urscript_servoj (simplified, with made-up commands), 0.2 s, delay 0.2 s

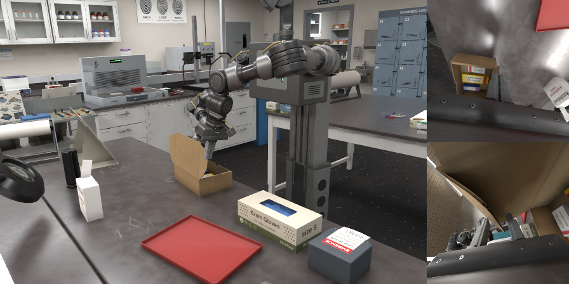R joints 40 34 -93 109 35 -14 -49, 522 -17 184, 69 72 -1, -2 1 -100, 37. L joints 97 30 -111 100 -57 0 71, 559 162 186, 13 -23 -96, 99 3 13, 2. Torso joints 937. Base. Camera 1117 1215 582, -46 -84 -28, -87 49 -4
right: servoj([0.7038, 0.5898, -1.6175, 1.8961, 0.6163, -0.2487, -0.8507])
right: rq_move(169)
left: servoj([1.6889, 0.5177, -1.9353, 1.7456, -0.9867, 0.0012, 1.2429])
left: rq_move(251)
set_torso([0.937])
set_base([0.000, 0.000, 0.0000])

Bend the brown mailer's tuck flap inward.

right: servoj([0.7754, 0.6311, -1.5972, 2.0457, 0.4859, -0.4653, -0.6922])
right: rq_move(172)
left: servoj([1.6896, 0.5210, -1.9330, 1.7433, -0.9851, 0.0113, 1.2390])
left: rq_move(255)
set_base([0.000, 0.000, 0.0003])
